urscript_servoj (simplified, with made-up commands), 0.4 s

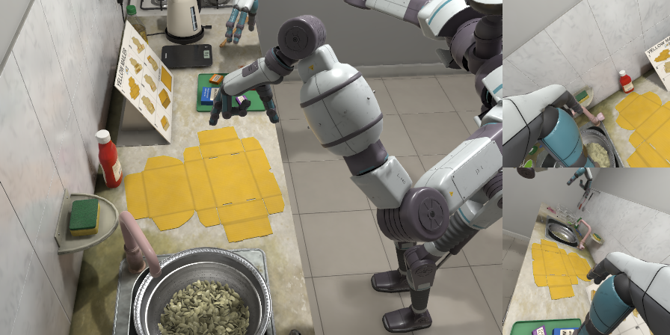R joints 78 65 -39 87 108 -77 -44, 722 -434 1197, 11 15 -98, 50 85 18, 119, tips 21 -14 152, 30 130 154, 6 130 155. L joints 99 40 -41 96 56 -106 36, 772 248 1369, 0 0 -100, -100 0 0, 85, tips 22 14 152, 22 -129 153, 9 -54 93. Torso joints 515. Base. Camera 842 1146 2112, -7 -70 -71, -100 9 1
right: servoj([1.3546, 1.1379, -0.6742, 1.5160, 1.8854, -1.3403, -0.7615])
right: rq_move(0)
right: set_thumb([0.021, -0.014, 0.152])
right: set_index([0.030, 0.130, 0.154])
right: set_middle([0.006, 0.130, 0.155])
left: servoj([1.7193, 0.6910, -0.7114, 1.6763, 0.9829, -1.8527, 0.6310])
left: rq_move(72)
left: set_thumb([0.022, 0.014, 0.152])
left: set_index([0.022, -0.129, 0.153])
left: set_middle([0.009, -0.054, 0.093])
set_torso([0.515])
set_base([0.000, 0.000, 0.0000])

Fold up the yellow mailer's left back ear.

right: servoj([1.5030, 1.0147, -0.8377, 1.4626, 1.8991, -1.4035, -0.8092])
left: servoj([1.7170, 0.6914, -0.7112, 1.6758, 0.9834, -1.8512, 0.6309])
left: set_index([0.022, -0.130, 0.153])
set_base([0.000, 0.000, -0.0002])
